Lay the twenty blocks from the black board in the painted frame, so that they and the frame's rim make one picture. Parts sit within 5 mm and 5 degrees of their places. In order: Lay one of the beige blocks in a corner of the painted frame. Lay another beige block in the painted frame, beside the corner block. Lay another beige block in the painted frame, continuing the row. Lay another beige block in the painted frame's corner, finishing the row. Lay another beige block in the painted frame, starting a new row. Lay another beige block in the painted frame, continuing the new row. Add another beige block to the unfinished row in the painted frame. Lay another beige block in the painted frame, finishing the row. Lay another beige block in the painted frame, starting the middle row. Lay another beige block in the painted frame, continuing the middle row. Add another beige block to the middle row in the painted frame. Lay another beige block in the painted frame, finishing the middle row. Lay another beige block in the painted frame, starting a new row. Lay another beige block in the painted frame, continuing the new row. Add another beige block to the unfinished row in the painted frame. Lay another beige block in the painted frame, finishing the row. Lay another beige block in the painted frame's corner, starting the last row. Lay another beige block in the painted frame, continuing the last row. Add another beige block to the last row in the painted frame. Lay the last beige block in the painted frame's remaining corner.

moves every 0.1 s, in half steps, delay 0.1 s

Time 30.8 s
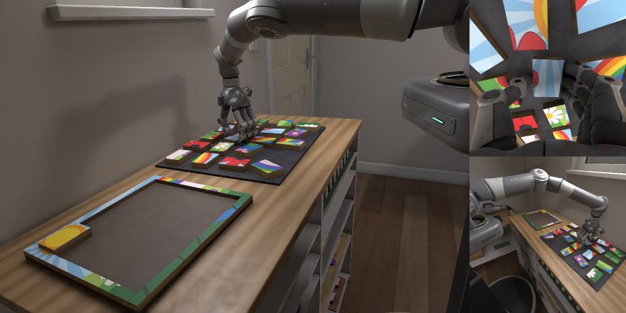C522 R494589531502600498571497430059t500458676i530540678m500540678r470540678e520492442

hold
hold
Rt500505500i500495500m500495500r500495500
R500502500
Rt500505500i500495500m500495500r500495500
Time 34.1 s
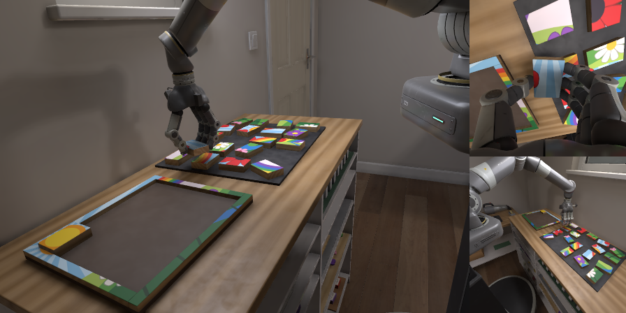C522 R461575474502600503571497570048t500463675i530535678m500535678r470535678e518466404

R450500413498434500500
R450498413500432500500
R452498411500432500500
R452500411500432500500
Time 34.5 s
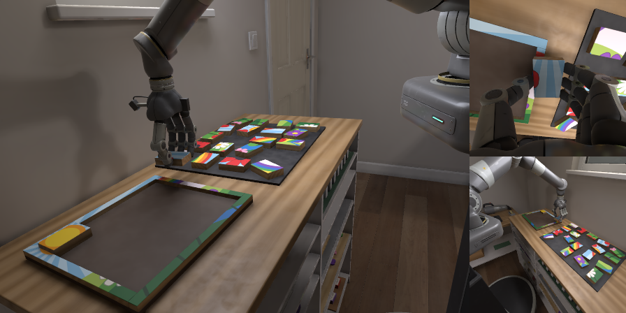C522 R450575454501600503526497597048t500463675i530535678m500535678r470535678e519463398

R450500413500434502500
R450498413498434502500
R452498413498432500500
R452500415500432500500e494518480
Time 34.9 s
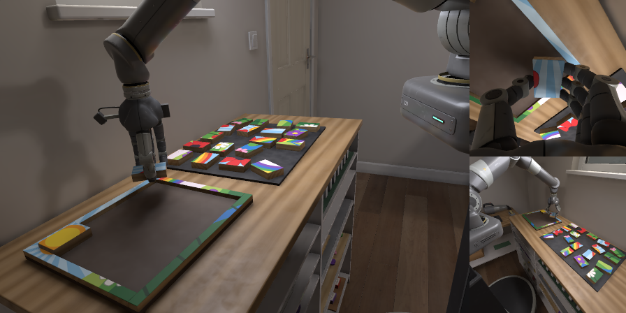C522 R439575434499600503474497596048t500463675i530535678m500535678r470535678e519462393

R450504413500434502500
R452510413500434502500
R456512419500436500500
R463514435500450500500
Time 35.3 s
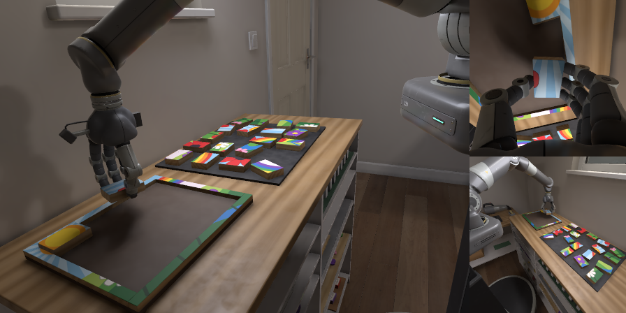C522 R428577415497600502429497570048t500463675i530535678m500535678r470535678e518467389

R473516453498464502500
R487514474498480502500
R494510492500492500500
R498506498
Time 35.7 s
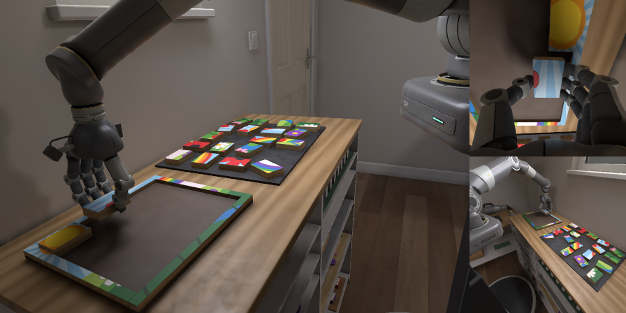C522 R423580406497600501414497551048t500463675i530535678m500535678r470535678e515473388

R500504500
hold
hold
R500506500
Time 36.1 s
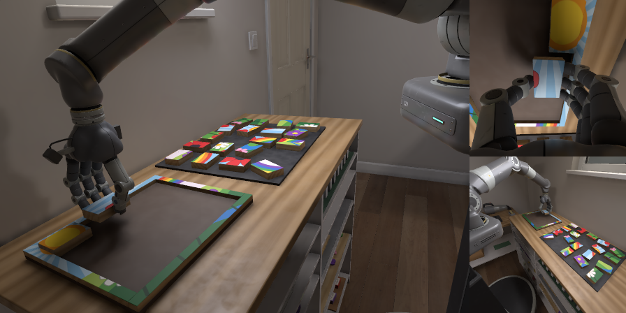C522 R423581406497600501414497551048t500463675i530535678m500535678r470535678e515474388

R498516498
R498532498
R498540498
R498534496
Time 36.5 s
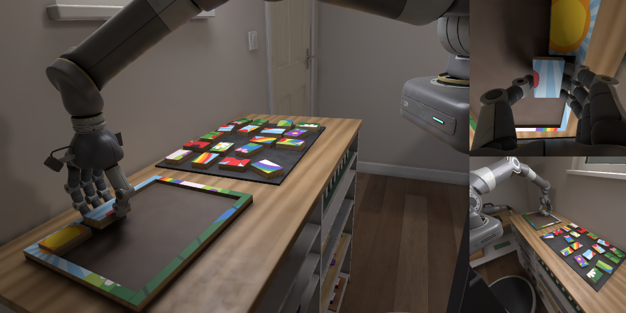C522 R423586406497600501414497551048t500463675i530535678m500535678r470535678e514477388

R494520492
hold
R500504496
R500504498
hold
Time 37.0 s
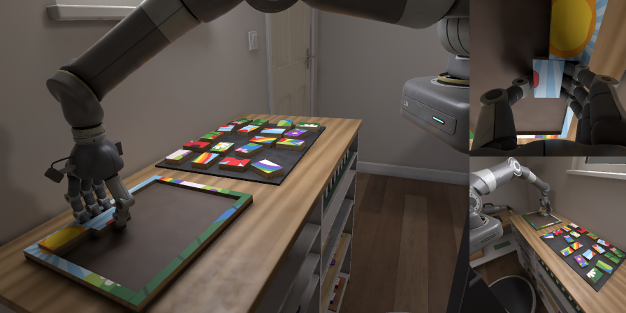C522 R422589405497600501414497551048t500463675i530535678m500535678r470535678e513481388

R500500500
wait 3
R500502498502500502500t500520495i500488497m500488497r500488497
R500502498502500504500t500509498i500495499m500495499r500495499
R500500498502500504500t500499500i500501500m500501500r500501500
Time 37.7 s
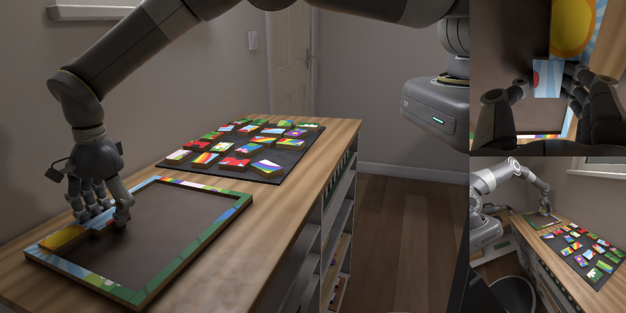C522 R422589405496600502414496551048t500463675i530535678m500535678r470535678e513480388

R500498498t500498500i500502500m500502500r500502500
R500494498504500506500t500497500i500503500m500503500r500503500
R500490498506500510500t500496500i500504500m500504500r500504500
R500490500i500503500m500503500r500503500
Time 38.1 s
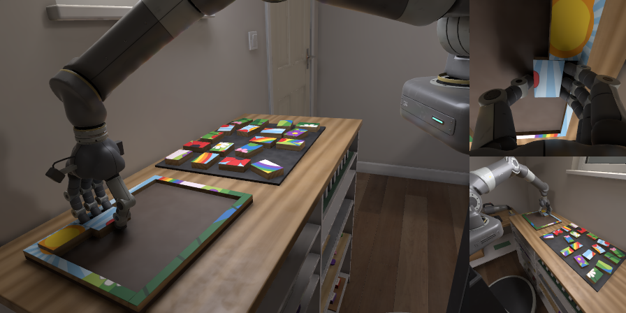C522 R422588404492600504414491551054t500460675i530538678m500538678r470538678e514477386

R498496504t500498500
R488500512500500502500i500501500m500501500
R480500514
R476498514
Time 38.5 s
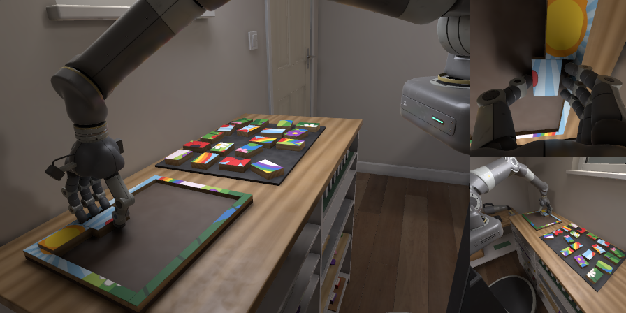C522 R420587406490599505415489551058t500458675i530540678m500540678r470540678e515476385

R478500514
R484500512
R492500508
hold
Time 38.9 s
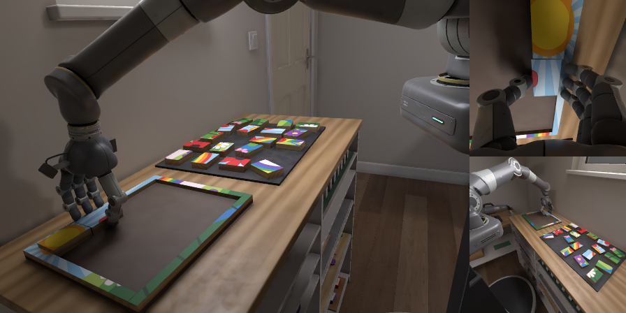C522 R416587408490599505415489551059t500458675i530540678m500540678r470540678e513481389

R498500500
hold
hold
R500494500t500496501i500504500m500504500r500505500
R500486500t500491501i500508500m500508500r500508500
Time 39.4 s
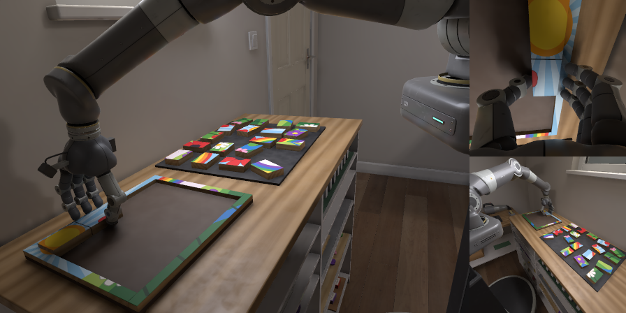C522 R416587409490599505415489551059t500458675i530540678m500540678r470540678e513481389

R504468502t500492500i500507500m500507500
R508454508500496500500t500495500
R523454528500488498500t500499500
R545464553500482498500
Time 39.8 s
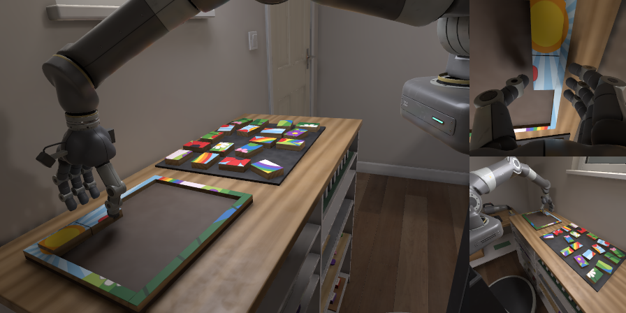C522 R416581409490599505414488550073t500450676i530547678m500547678r470547678e514476389

R566478579500474498500
R582490598500466498500
R588498606500462498500
R590500608498462498500
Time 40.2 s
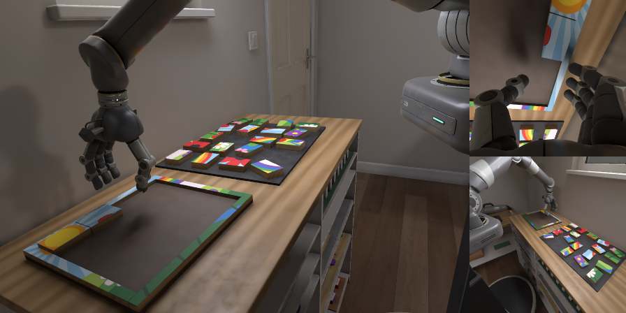C522 R430576425490599503406489532074t500450676i530547678m500547678r470547678e520460397

R590500608500462496500
R590500608500462496500
R590500606500462496500
R590500608500462496500e537474571
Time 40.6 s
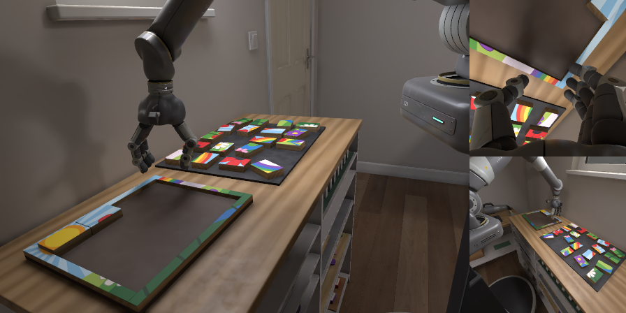C522 R450576449490600500400490502074t500450676i530547678m500547678r470547678e529449414

R590500608500462498500e537480571
R588500608500462498500
R590500608500460496500
R590500606502460498500
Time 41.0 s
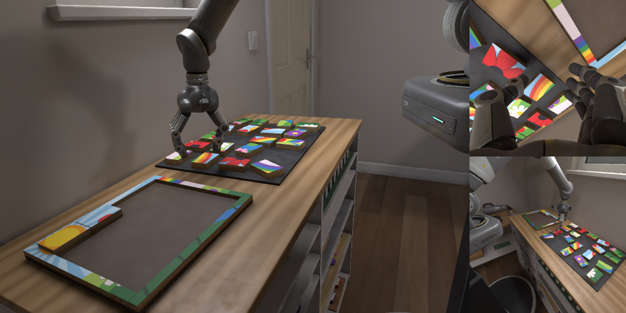C522 R470576473492600498404492473074t500450676i530547678m500547678r470547678e537444431

R588500608502462498500
R590500608502462498500
R590502608500462498500
R590500606500462498500
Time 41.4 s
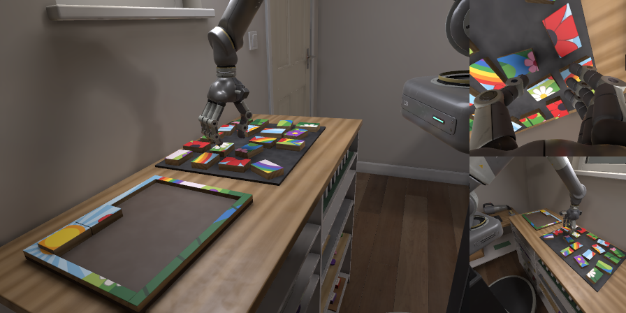C522 R490576497494600497417493445074t500450676i530547678m500547678r470547678e548443447

R588502606502462498500
R588504606502462498500
R588510606502462498500
R584512602502464500500
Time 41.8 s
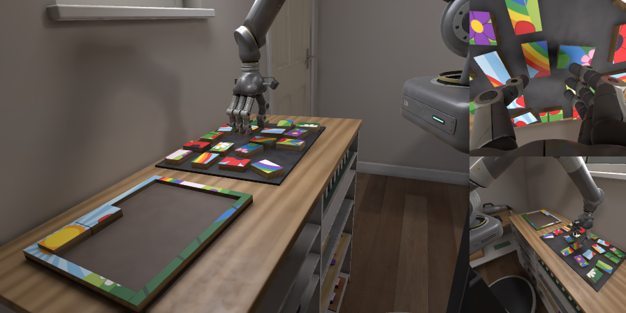C522 R510576521497600496437495423074t500450676i530547678m500547678r470547678e559446461

R570516583502470500500
R553518561502478500500
R529516535502488498500
R510512512502494498500
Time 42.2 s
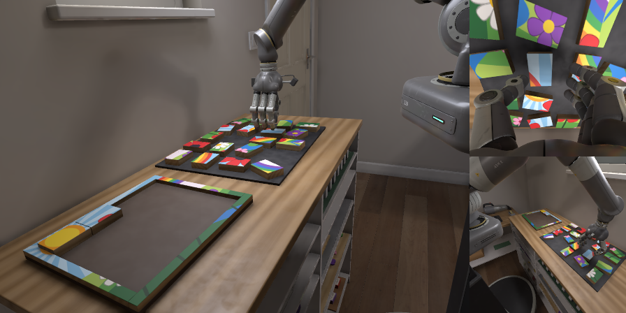C522 R525579538498600496455495411074t500450676i530547678m500547678r470547678e568453473

R500508502502498500500
hold
hold
hold
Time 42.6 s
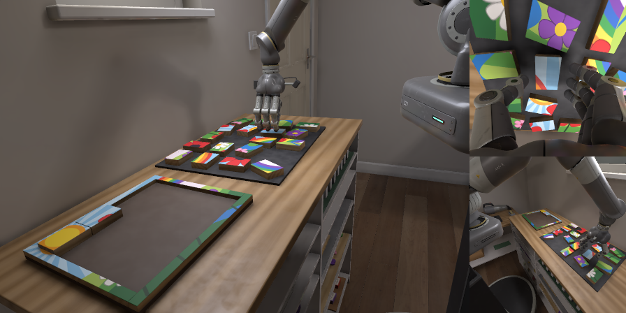C522 R527582541498600496459496409074t500450676i530547678m500547678r470547678e568455474

hold
R500506498t500505500i500495500m500495500r500495500
R500514498
R500526498t500505500i500495500m500495500r500495500
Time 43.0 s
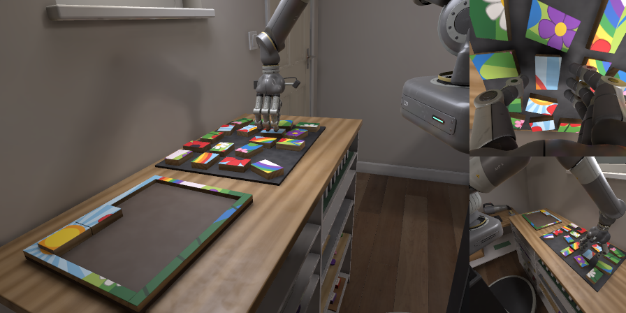C522 R527582541498600497459496409072t500451676i530547678m500547678r470547678e568455474

R498532500t500505500i500495500m500495500r500495500e486518504
R500526500t500505500i500495500m500495500r500495500e486516502
R500516500t500505500i500495500m500495500r500495500e494508500
R500506500t500506500i500495500m500495500r500495500e500502500
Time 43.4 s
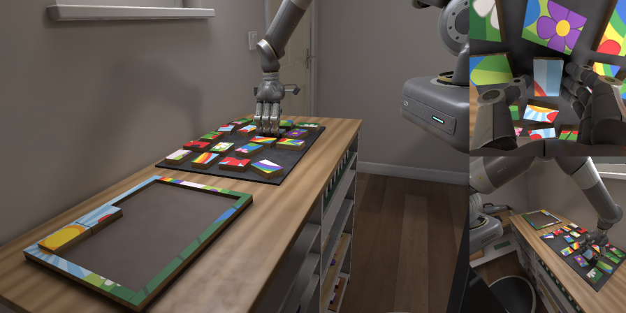C522 R527588541498600496459496409061t500456676i530541678m500541678r470541678e566459475

Rt500506500i500495500m500495500r500495500e502500502
Rt500506500i500495500m500495500r500495500
Rt500501500i500499500m500499500r500499500
Rt500510498i500495499m500495499r500496499
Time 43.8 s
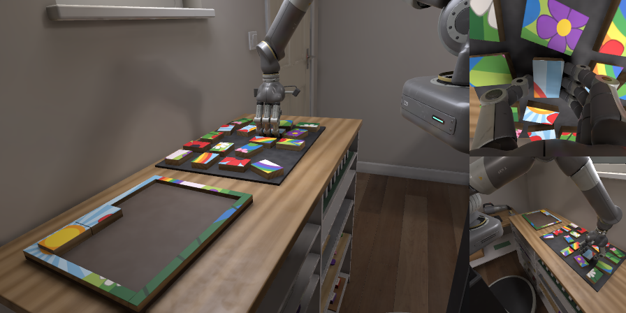C522 R527589541498600497459496409051t500461677i530535679m500536679r470536678e566459475

Rt500519495i500491498m500491498r500491498
Rt500526492i500487497m500487497r500487497
R500494498t500525492
R500484498t500525492i500485497m500485497r500486497
R500464500
R498448496500502498500
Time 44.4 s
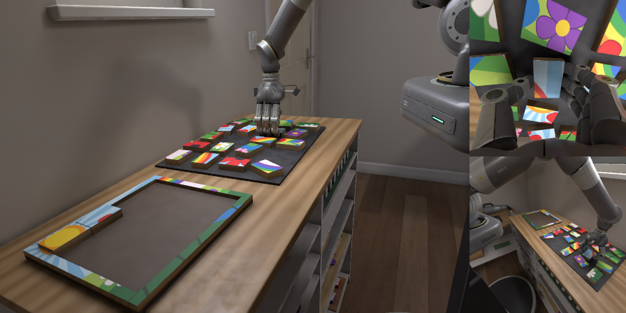C522 R527588541498600497459496409048t500464676i530535678m500535678r470535678e566458475

R486446482500508498500
R471454463500516500500
R449472437500526500500
R430488413500534500500
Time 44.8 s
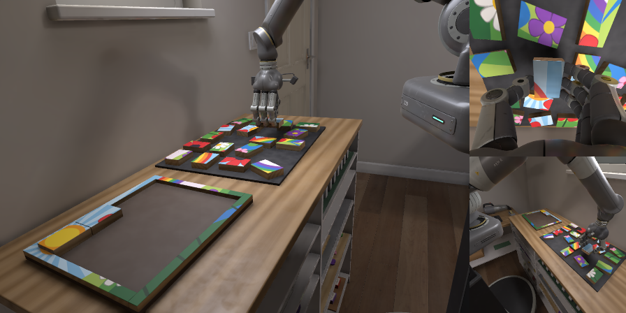C522 R524577537498600497453496412048t500464676i530535678m500535678r470535678e566450469

R418498396500540500500
R414500392500544498500
R414500392500544498500
R414500392500544500500
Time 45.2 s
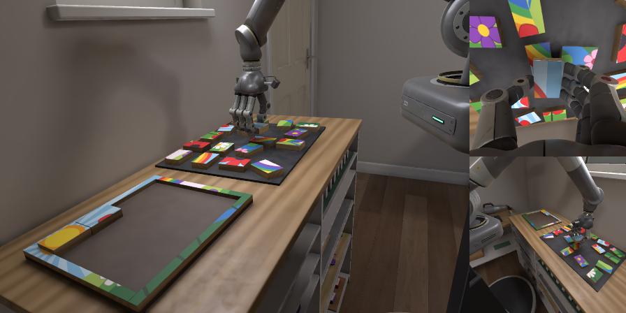C522 R507575516498600498429497430048t500464676i530535678m500535678r470535678e556444456

R414500392498544502500
R414498392498544500500
R414500392500544500500
R414500392500544500500
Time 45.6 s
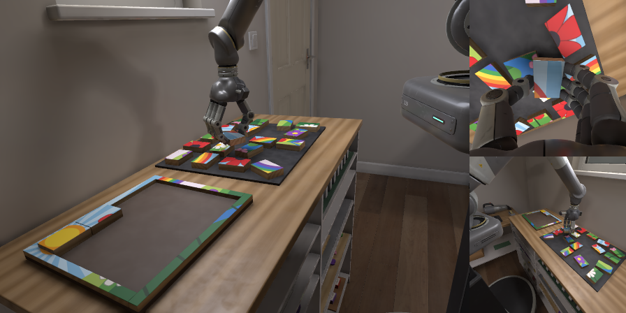C522 R488575492497600498409497458048t500464676i530535678m500535678r470535678e545442441

R414500390500544500500
R414500392500542500500e454516417
R414500392500542502500
R414500392500544502500
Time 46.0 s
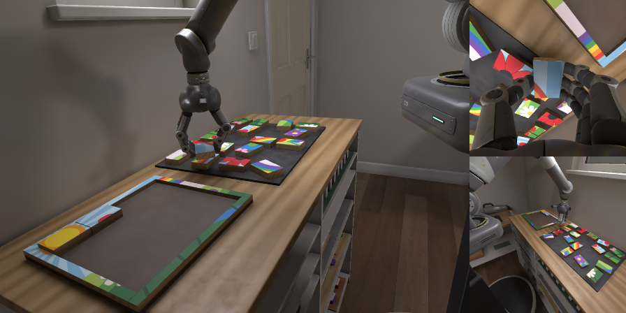C522 R471576471497600500401497487048t500464676i530535678m500535678r470535678e534445424

R414500394500544502500
R414504394500544500500
R416510394500544500500
R420514398500542502500
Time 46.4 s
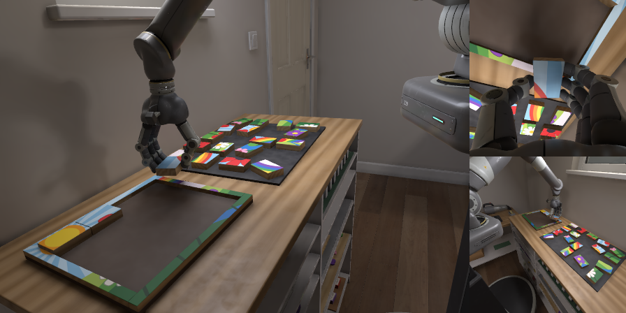C522 R449576444497600501403497525048t500464676i530535678m500535678r470535678e525452407

R434516417500534502500
R451516441500524502500
R473516467500514502500
R490512490
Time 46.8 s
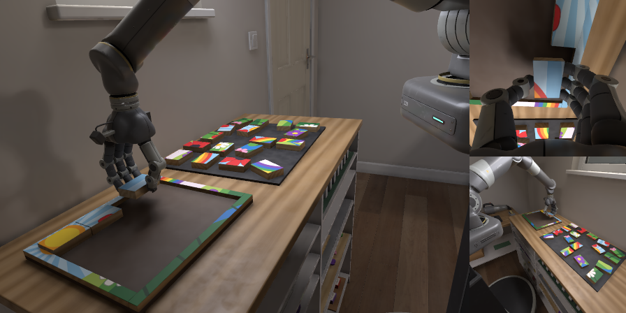C522 R434580425497600502413497549048t500464676i530535678m500535678r470535678e519463396

R498508498
R500504500
hold
hold
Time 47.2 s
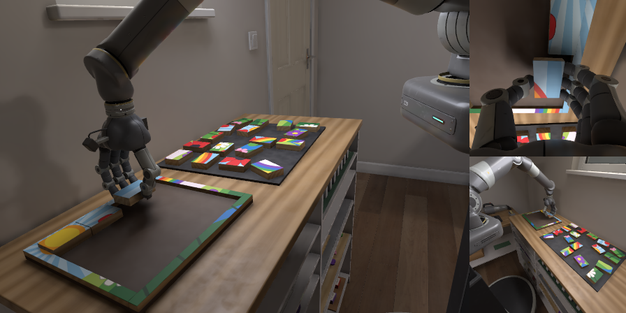C522 R433582423497600503414496551048t500464676i530535678m500535678r470535678e518466395

hold
R502504500
R502512500
R502526500498502498500
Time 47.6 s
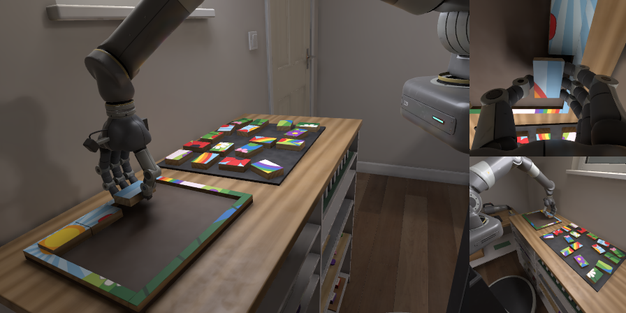C522 R433582423497600502414496551048t500464676i530535678m500535678r470535678e518465395

R500534500
R496528496500500500500
R496518492
R498506492
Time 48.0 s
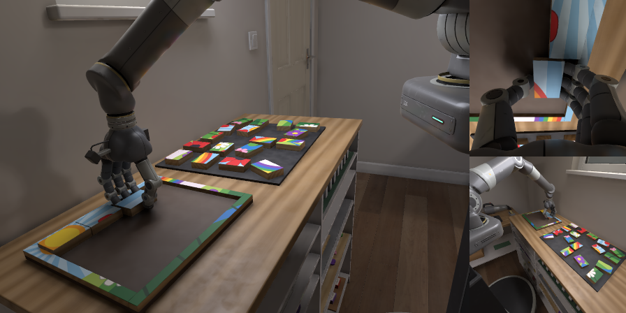C522 R433588423498600502414497552048t500464676i530535678m500535678r470535678e516470395

hold
hold
hold
R500502500502500502500t500513497i500493498m500493498r500493498
R500500500502500504500t500499500i500499500m500499500r500499500
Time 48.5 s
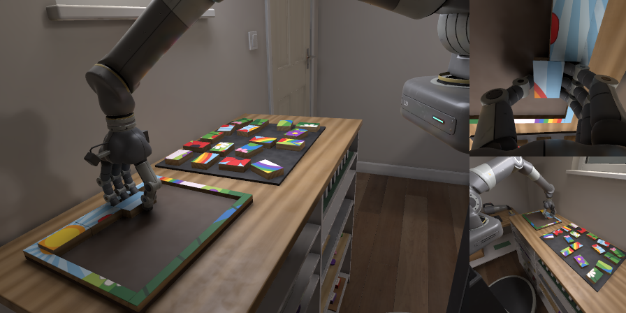C522 R433589422497600502414497552048t500464676i530535678m500535678r470535678e516470395

R500498500t500499500i500501500m500501500r500502500
R500496500502500502500t500498500i500503500m500503500r500503500
R500492498504500504500t500497500i500504500m500504500r500504500
R502488498504500508500t500496500i500505500m500505500r500504500
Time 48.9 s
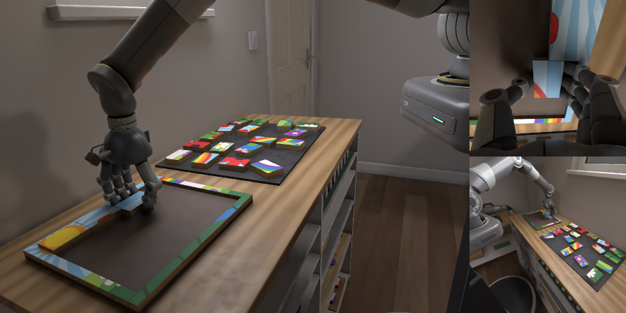C522 R432589422495600503415495552051t500461676i530536679m500536679r470537678e517469394

R500492502504500506500i500503500m500503500r500502500
R496496506t500498500
R486500508
R480500512
